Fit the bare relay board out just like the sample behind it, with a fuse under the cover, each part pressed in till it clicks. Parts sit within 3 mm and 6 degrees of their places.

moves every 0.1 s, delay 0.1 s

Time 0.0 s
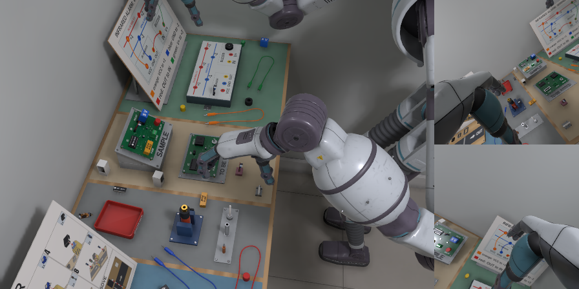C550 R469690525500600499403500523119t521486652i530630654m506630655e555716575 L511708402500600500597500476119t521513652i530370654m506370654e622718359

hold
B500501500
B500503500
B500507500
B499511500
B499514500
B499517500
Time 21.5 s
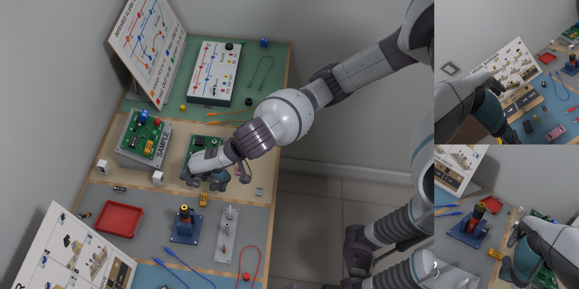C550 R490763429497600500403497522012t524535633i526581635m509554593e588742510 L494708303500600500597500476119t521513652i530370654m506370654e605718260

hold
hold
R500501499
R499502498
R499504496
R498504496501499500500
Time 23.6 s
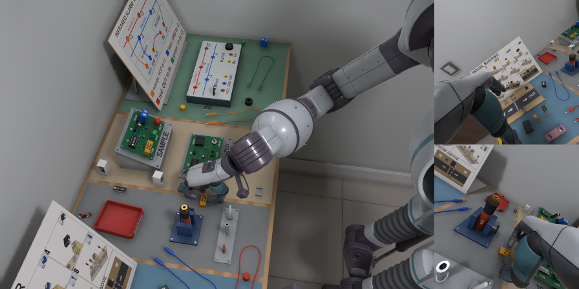C550 R489772424497600501402497521012t524535633i526581635m509554593e589744506 L494708303500600500597500476119t521513652i530370654m506370654e605718260

R500506500
R500506500
R500500500
hold
hold
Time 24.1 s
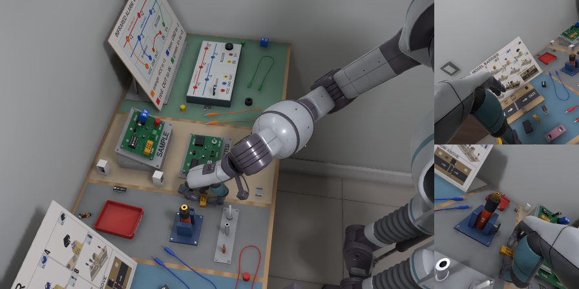C550 R489773424497600500402497521012t524535633i526581635m509554593e590744506 L494708303500600500597500476119t521513652i530370654m506370654e605718260

hold
hold
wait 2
R500496500
R500493500t500502500i500499500
R500493500t500505500i501495500
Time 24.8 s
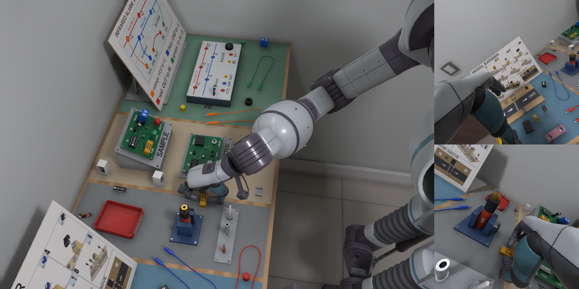C550 R489772424497600501402497521012t524535633i526581635m509554593e590744506 L494708303500600500597500476119t521513652i530370654m506370654e605718260

hold
Ri501495500
Ri500495500
Rt500501500i500495500
Rt500502500i500495500
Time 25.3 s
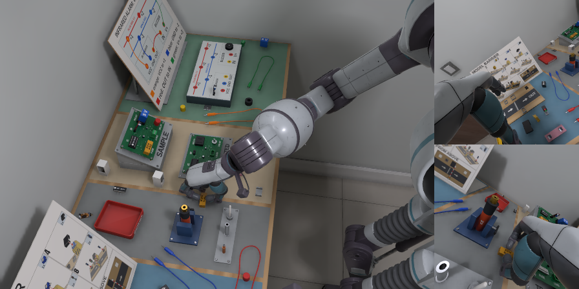C550 R489771424497600501402497521004t524540633i527574635m509554593e589744506 L494708303500600500597500476119t521513652i530370654m506370654e605718260

Rt499500500i500501500
Rt500503498i501497498m500500499
Rt501507497i502493496m500500496
Rt501504498i501495498
Rt501505498i501494497m500500496
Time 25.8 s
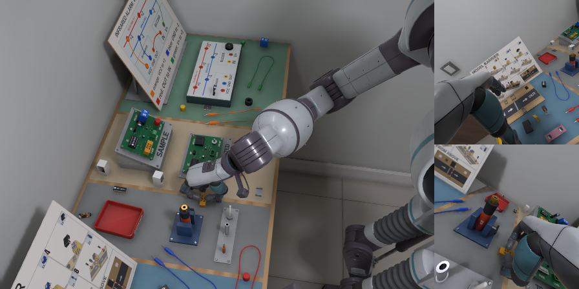C550 R489771424497600501402497521002t524541633i528573635m509554590e589744506 L494708303500600500597500476119t521513652i530370654m506370654e605718260

Rt501506498i501493497m500500496
Rm500500496
Rt501507497i501492496m500500496
hold
R500498500t501509497i501491496m500501497
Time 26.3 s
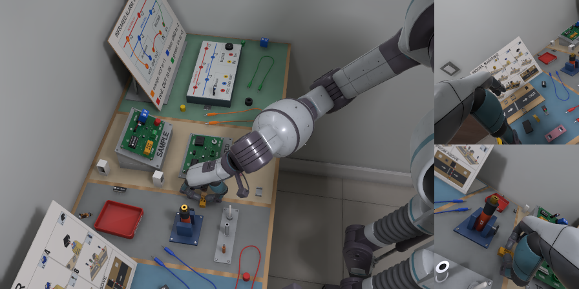C550 R489771424497600501402497521002t524541633i527572635m509554584e589744506 L494708303500600500597500476119t521513652i530370654m506370654e605718260

R500492500
R501487507t501510496i502490495m500501498
R502486520t501511495i502489494m500500498
R504486536500502500500e510489528
R506485546499503499500e514486535
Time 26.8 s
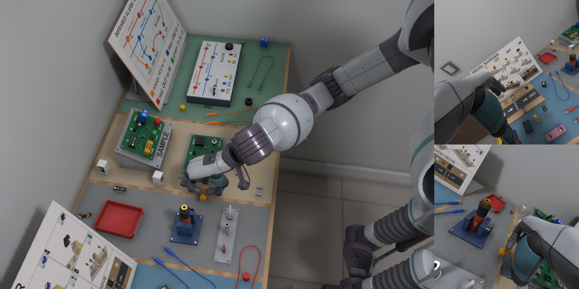C550 R489766429496600501402496521003t524541633i527572636m509555581e589743508 L494708303500600500597500476119t521513652i530370654m506370654e605718260

R506486548t501512495i502488494m500500498
R505491544499502499500
R504496534499502499500
R503503523
R502506513
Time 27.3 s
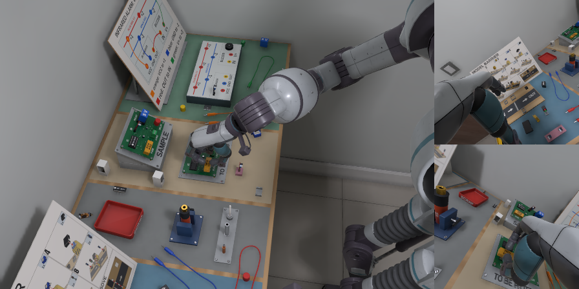C550 R492762450498600499403498525002t524541634i527572636m509555579e598737523 L494708303500600500597500476119t521513652i530370654m506370654e606718260

hold
hold
hold
R500500500
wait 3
R500501500499500500500
R500503500497501499500
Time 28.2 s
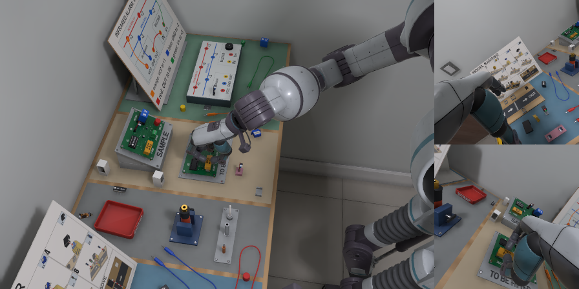C550 R492763452498600499403498525002t524541634i527572636m509555579e600736525 L494708303500600500597500476119t521513652i530370654m506370654e605718260

R500505501496501499500
R500506500
R500506500
R500506500
R500507500
